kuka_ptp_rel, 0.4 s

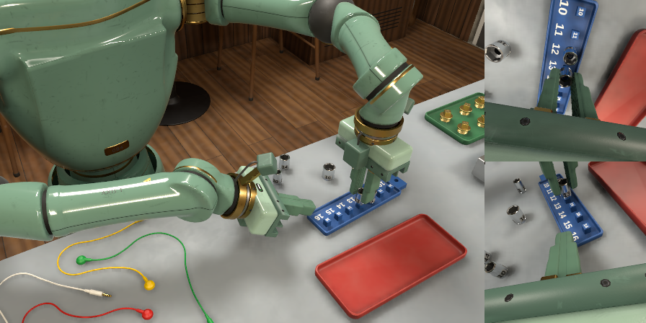R joints 95 12 -85 80 -103 31 -19, 630 155 24, 26 85 -46, 96 -29 0, 0. L joints 111 33 -84 69 128 -119 -17, 669 244 42, 0 0 -100, 100 -4 0, 17. Torso joints 136. Camera 1001 -233 575, -62 44 -65, 58 82 0

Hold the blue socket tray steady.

R: PTP_REL {A1 -0.12, A2 -0.16, A3 -0.01, A4 -0.27, A5 0.12, A6 -0.07, A7 -0.22}
L: PTP_REL {A1 -1.54, A2 0.02, A3 0.29, A4 0.04, A5 -1.81, A6 1.47, A7 -0.90}
L: GRIP(0.2)
